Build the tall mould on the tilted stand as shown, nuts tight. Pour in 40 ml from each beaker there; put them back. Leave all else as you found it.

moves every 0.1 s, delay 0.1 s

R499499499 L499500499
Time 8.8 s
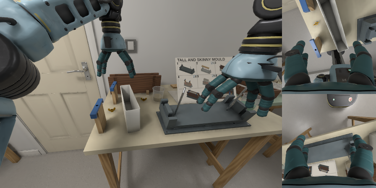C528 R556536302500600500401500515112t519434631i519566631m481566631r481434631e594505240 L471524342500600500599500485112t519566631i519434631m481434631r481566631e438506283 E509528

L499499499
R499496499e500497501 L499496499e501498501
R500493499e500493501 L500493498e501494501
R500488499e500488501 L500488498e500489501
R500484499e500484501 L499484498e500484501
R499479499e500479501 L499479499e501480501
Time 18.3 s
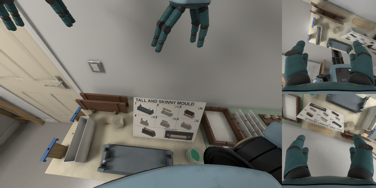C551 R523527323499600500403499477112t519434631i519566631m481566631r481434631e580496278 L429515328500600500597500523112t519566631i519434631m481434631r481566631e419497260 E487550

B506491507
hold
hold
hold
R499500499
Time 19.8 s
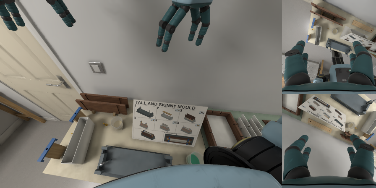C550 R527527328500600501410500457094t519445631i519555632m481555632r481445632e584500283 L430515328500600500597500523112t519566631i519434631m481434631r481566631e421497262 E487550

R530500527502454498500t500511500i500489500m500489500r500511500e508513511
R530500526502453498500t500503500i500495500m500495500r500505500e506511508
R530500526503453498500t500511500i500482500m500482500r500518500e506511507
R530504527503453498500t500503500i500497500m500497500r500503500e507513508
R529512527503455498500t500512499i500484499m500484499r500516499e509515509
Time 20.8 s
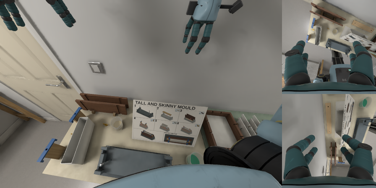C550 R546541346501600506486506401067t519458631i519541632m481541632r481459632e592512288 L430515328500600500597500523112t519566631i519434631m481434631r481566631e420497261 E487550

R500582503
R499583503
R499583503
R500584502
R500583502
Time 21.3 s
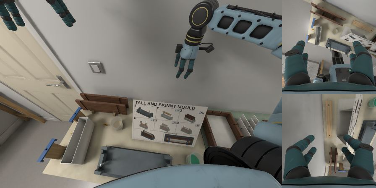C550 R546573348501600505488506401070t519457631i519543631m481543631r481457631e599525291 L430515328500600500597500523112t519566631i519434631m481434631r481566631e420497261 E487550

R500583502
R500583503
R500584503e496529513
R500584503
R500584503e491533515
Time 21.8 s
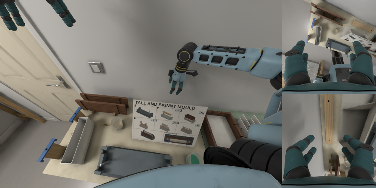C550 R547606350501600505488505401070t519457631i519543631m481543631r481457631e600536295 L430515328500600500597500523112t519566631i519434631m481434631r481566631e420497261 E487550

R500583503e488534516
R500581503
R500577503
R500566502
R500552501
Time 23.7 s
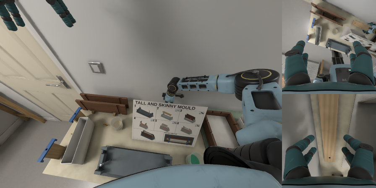C550 R547652353501600506488506401070t519457631i519543631m481543631r481457631e591554303 L430515328500600500597500523112t519566631i519434631m481434631r481566631e420497261 E487550

R501520499500499500500
R501532500e485514508
R501538500
R501539500501499500500
R500536499
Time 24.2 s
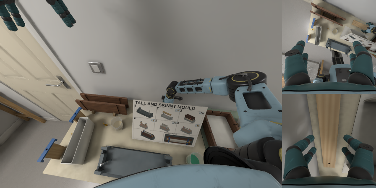C550 R547663353501600505489505401070t519457631i519543631m481543631r481457631e587559306 L430515328500600500597500523112t519566631i519434631m481434631r481566631e420497261 E487550

R500530499
R500523498
R500515499
hold
hold
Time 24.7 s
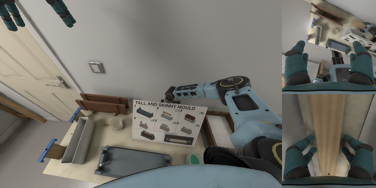C550 R548672353501600506489506401070t519457631i519543631m481543631r481457631e583564306 L430515328500600500597500523112t519566631i519434631m481434631r481566631e420497261 E487550

hold
hold
hold
Rt500505500i500495500m500495500r500505500
hold
hold
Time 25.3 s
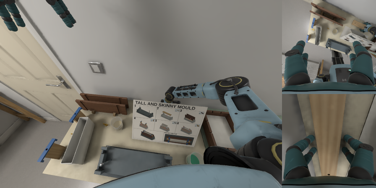C550 R548672353501600506489506401067t519459631i519543631m481543631r481458631e583565307 L430515328500600500597500523112t519566631i519434631m481434631r481566631e420497261 E487550

Rt500505500i500495500m500495500r500505500
Rt500500499i500495500m500495500r500505500
Rt500499500i500495500m500495500
Ri500495500m500495500r500505500
Ri500495500m500495500r500500499
Ri500495500m500495500r500499500
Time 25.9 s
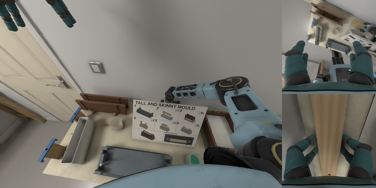C550 R548672353501600506489506401060t519461631i519537631m481537631r481463631e583565307 L430515328500600500597500523112t519566631i519434631m481434631r481566631e420497262 E487550

Ri500499500m500499500r500501500
R500500499t500505499i500493499m500493499r500509499
Rt500510499i500485498m500485498r500517498
Rt500513498i500480497m500480497r500521496
hold
Rr500520496
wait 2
R500493499
R500486499
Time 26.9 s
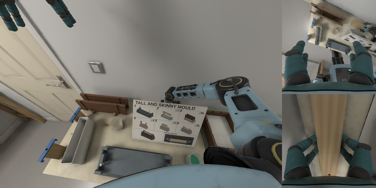C550 R548672353501600506489506401054t519465630i519535631m481535631r481465631e583565306 L430515328500600500597500523112t519566631i519434631m481434631r481566631e420497261 E487550

R500473500
R499461499e512478498
R500447499
R499438498
R499432498
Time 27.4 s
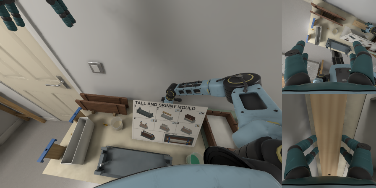C551 R548662353501600507489507401054t519465630i519535631m481535631r481465631e587559305 L430515328500600500597500523112t519566631i519434631m481434631r481566631e420497261 E487550

R499429499
R499428499e516472488
R500428499
R499428498
R499428498
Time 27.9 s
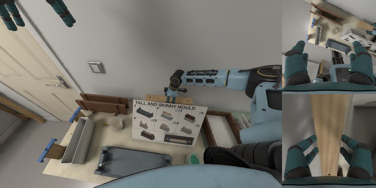C550 R548636353500600507489507401054t519465630i519535631m481535631r481465631e596548300 L430515328500600500597500523112t519566631i519434631m481434631r481566631e420497261 E487550

R499427498
R499428497e505479492
R497430491
R493435482
R487451466
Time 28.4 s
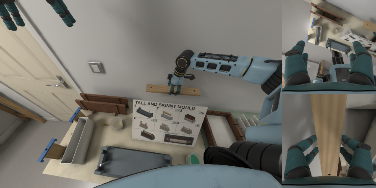C550 R547606352500600507489507401054t519465630i519535631m481535631r481465631e601539294 L430515328500600500597500523112t519566631i519434631m481434631r481566631e420497261 E487550

R483468454
R482484450
R485493456
R489497470
hold
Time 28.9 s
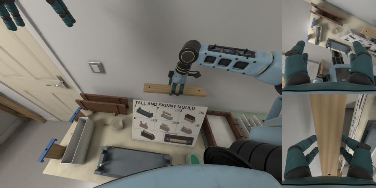C550 R542596338501600507489507401054t519465630i519535631m481535631r481465631e604538290 L430515328500600500597500523112t519566631i519434631m481434631r481566631e420497261 E487550

R497499492
hold
hold
hold
hold
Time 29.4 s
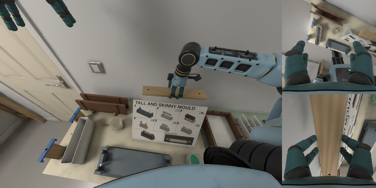C550 R541596334501600506489506401054t519465630i519535631m481535631r481465631e605538289 L430515328500600500597500523112t519566631i519434631m481434631r481566631e420497261 E487550

hold
hold
R498499498
hold
hold
hold
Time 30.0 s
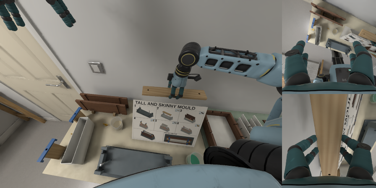C550 R541596334501600506489506401054t519465630i519535631m481535631r481465631e605538290 L430515328500600500597500523112t519566631i519434631m481434631r481566631e420497261 E487550

hold
B497502496
B489508484
B478516467
B467524451
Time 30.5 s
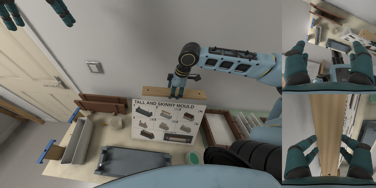C551 R540596333500600505489505401054t519465630i519535631m481535631r481465631e604538287 L429516328500600499597500523112t519566631i519434631m481434631r481566631e419497258 E487550

B460530439
B456533433
B455534432
B458531436
B464526446
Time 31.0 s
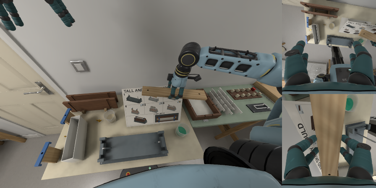C550 R540596334500600507489507401054t519465630i519535631m481535631r481465631e603538296 L429515328500600500597500523112t519566631i519434631m481434631r481566631e419497263 E487550

B474519460
B485511478
hold
hold
R501500502
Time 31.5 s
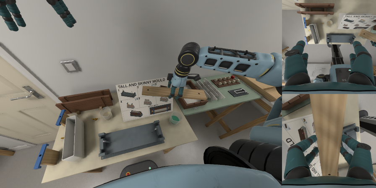C550 R540596335501600506489506401054t519465630i519535631m481535631r481465631e605538291 L429515329500600500597500523112t519566631i519434631m481434631r481566631e421498263 E487550

hold
hold
hold
hold
hold
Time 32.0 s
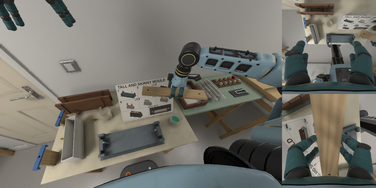C550 R541596334500600506489506401054t519465630i519535631m481535631r481465631e605538290 L430515328500600500597500523112t519566631i519434631m481434631r481566631e420497261 E487550

hold
hold
hold
hold
hold
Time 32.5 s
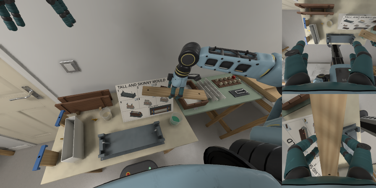C551 R541596334500600506489506401054t519465630i519535631m481535631r481465631e605538289 L430515328500600500597500523112t519566631i519434631m481434631r481566631e420497261 E487550

hold
R490502491501499500500
R481506482502497500500
R467510470503495500500
R456513460504493501500
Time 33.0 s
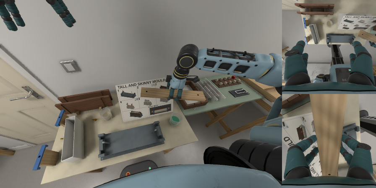C550 R537597331501600507491507401054t519465630i519535631m481535631r481465631e604538290 L430515328500600500597500523112t519566631i519434631m481434631r481566631e420497261 E487550

R448515453505491501500e475490523
R445517448505491501500
R443518447505490501500
R443518447505490501500
R443519447505490501500
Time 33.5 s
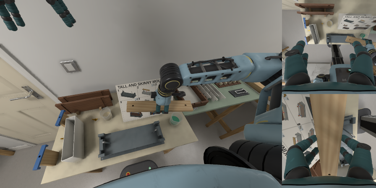C550 R516604313499599515503515401054t519465630i519535631m481535631r481465631e590534302 L430515328500600500597500523112t519566631i519434631m481434631r481566631e420497262 E487550

R443519447505490501500e428494534
R442519446504490502500e419497529
R442518446504490502500
R444518446504491502500
R448518450504491502500
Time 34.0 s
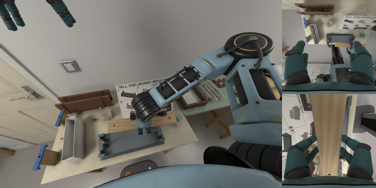C550 R496611295497598521514521403054t519465630i519535631m481535631r481465631e567532312 L430515328500600500597500523112t519566631i519434631m481434631r481566631e420497261 E487550

R459520462503493501500
R473521476502495501500
R486517488
hold
hold
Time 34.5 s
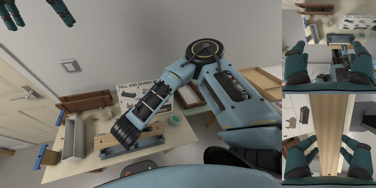C550 R483619284495597524521525405054t519465630i519535631m481535631r481465631e542537314 L430515328500600500597500523112t519566631i519434631m481434631r481566631e421497262 E487550

hold
hold
hold
hold
hold
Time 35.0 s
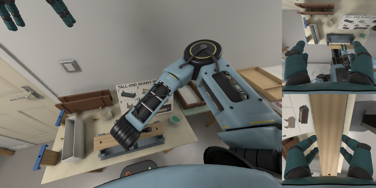C550 R482619284494597524521525406054t519465630i519535631m481535631r481465631e541538314 L430515328500600500597500523112t519566631i519434631m481434631r481566631e421497261 E487550

R502499500
hold
hold
hold
hold
R501501499
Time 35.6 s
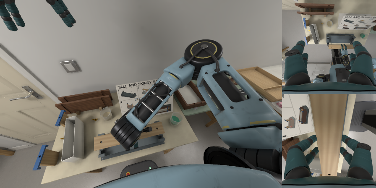C550 R483619284494597524521525406054t519465630i519535631m481535631r481465631e542537314 L430515328500600500597500523112t519566631i519434631m481434631r481566631e421497261 E487550

R502503499499501500500
R502505499
R501505500
R501505500500500500500
R500504500
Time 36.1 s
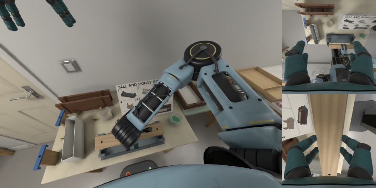C550 R483621284494597523521524405054t519465630i519535631m481535631r481465631e542539314 L430515328500600500597500523112t519566631i519434631m481434631r481566631e421497261 E487550

R500504499
R500504499
R501504500
R501504500
hold
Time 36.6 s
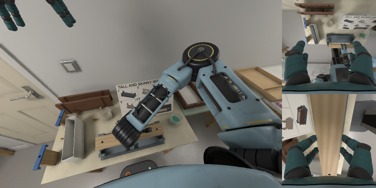C550 R483623285494597523521524405054t519465630i519535631m481535631r481465631e541540314 L430515328500600500597500523112t519566631i519434631m481434631r481566631e421497261 E487550

hold
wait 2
R500502500499500500500
R500505501497500499500
R500508503496500499500
R500509503496500499500
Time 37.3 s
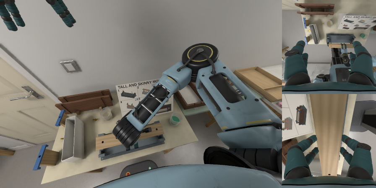C550 R483624285495597522521523405054t519465630i519535631m481535631r481465631e542540314 L430515328500600500597500523112t519566631i519434631m481434631r481566631e421497261 E487550

R500509502
R500507502
R500506501t500508500i500481496m500481496
R500505501
R500505501
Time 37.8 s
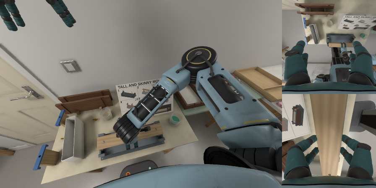C550 R483628286496598519521519404054t519465631i519535631m481535631r481466631e542543315 L430515328500600500597500523112t519566631i519434631m481434631r481566631e420497262 E487550

R500504501
hold
hold
hold
hold
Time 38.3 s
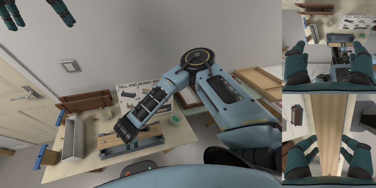C550 R482629287496598519521519404054t519465631i519535631m481535631r481466631e542544315 L430515328500600500597500523112t519566631i519434631m481434631r481566631e421497262 E487550

R501501500501500500500
R501503500503500500500
R501504499504500500500
R500505499504500500500
R500508500
R500513501
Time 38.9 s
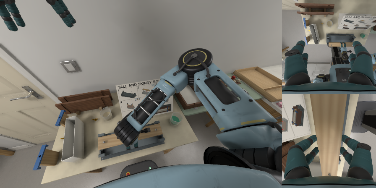C550 R482631287496597522521523405054t519465631i519535631m481535631r481466631e540544315 L430515328500600500597500523112t519566631i519434631m481434631r481566631e421497262 E487550

R500518502
R500522503
R500525503
R500526504
R500527504e495512499
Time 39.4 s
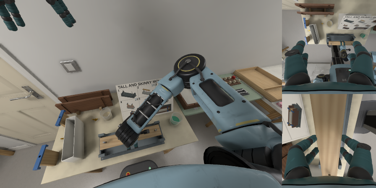C550 R482640288496597523521523405054t519465631i519535631m481535631r481465631e538549314 L430515328500600500597500523112t519566631i519434631m481434631r481566631e421497261 E487550

R500527504
R500527504
R499526504
R500525504
R499523504
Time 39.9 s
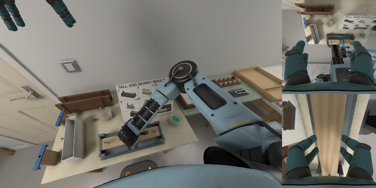C550 R482651290496597523521523405054t519465631i519535631m481535631r481465631e536555314 L430515328500600500597500523112t519566631i519434631m481434631r481566631e421497261 E487550

R500522503
R500520502
R500517502
R500514502
R500511502
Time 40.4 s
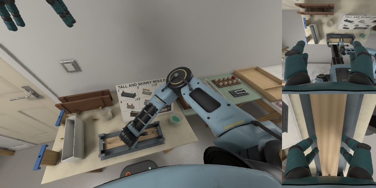C550 R481658291496597523521523405054t519465631i519535631m481535631r481465631e535560313 L430515328500600500597500523112t519566631i519434631m481434631r481566631e421497261 E487550

R500509501
hold
hold
hold
hold
hold
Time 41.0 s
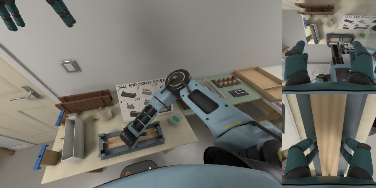C550 R481661292496597523521524405054t519465631i519535631m481535631r481465631e534562313 L430515328500600500597500523112t519566631i519434631m481434631r481566631e420497262 E487550

R501501499t500505500i500491499m500491499r500510499
Rt500499500i500499500m500499500r500499500
Rt500498500i500502500m500502500r500498500
Rt500496500i500504500m500504500r500496500
Rt500493500i500508500m500508500r500493500
Rt500493500m500509500r500493500
Rt500496500i500505500m500509500r500495500
Rm500507500r500498500
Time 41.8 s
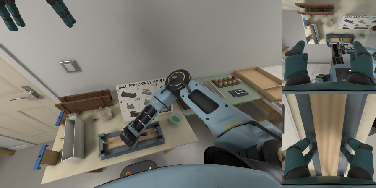C550 R481661292496597523521523405070t519456631i519542631m481542631r481457631e535562312 L430515328500600500597500523112t519566631i519434631m481434631r481566631e421497261 E487550

Ri500502500m500505500
hold
hold
R501490498m500501500
R502479496
R502464493m500498500
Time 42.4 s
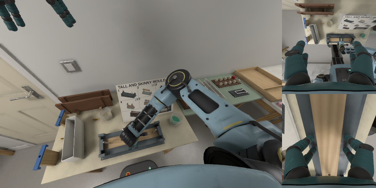C550 R481660292496597523521523405071t519456631i519544631m481546631r481457631e535562313 L430515328500600500597500523112t519566631i519434631m481434631r481566631e421497261 E487550

R503455490i500499500m500497500
R503448489
R503445488
R503444488
R503444489m500499500
